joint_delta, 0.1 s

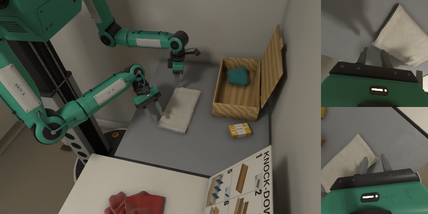R joints 10 11 -62 94 -18 -93 98, 417 -44 884, 43 -29 -85, -60 -80 -2, 40. L joints 2 5 -10 95 11 -101 29, 444 202 886, -11 -7 -99, 30 -95 3, 40. Torso joints 913. Camera 706 -623 1616, -29 63 -72, 95 28 -13

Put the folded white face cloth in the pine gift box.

R532556495552546542418500 L487509456545479540470500
